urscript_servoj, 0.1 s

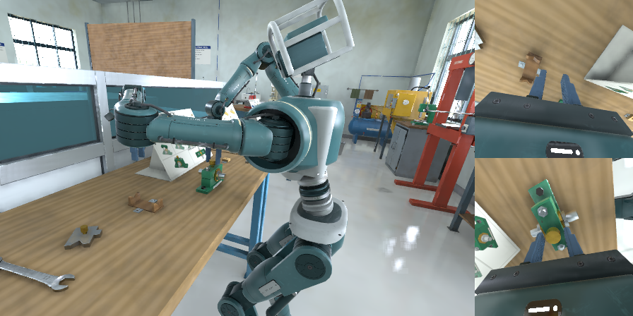R joints 144 -7 -138 110 -30 42 158, 355 5 111, 1 1 -100, -99 10 -1, 39. L joints 95 39 -84 82 92 -100 -120, 530 223 152, -1 1 -100, 30 -96 -1, 30. Torso joints 356. Base. Camera -109 756 412, 41 -86 -31, -89 -44 6
servoj([2.5108, -0.1178, -2.4034, 1.9158, -0.5152, 0.7270, 2.7499]) # right
rq_move(166) # right
servoj([1.6501, 0.6801, -1.4740, 1.4258, 1.6097, -1.7410, -2.0897]) # left
rq_move(185) # left
set_torso([0.356])
set_base([0.000, 0.000, 0.0000])

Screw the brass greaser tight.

servoj([2.5487, -0.0846, -2.3784, 1.9123, -0.4971, 0.7830, 2.7357]) # right
servoj([1.6501, 0.6803, -1.4740, 1.4268, 1.6096, -1.7411, -2.0889]) # left
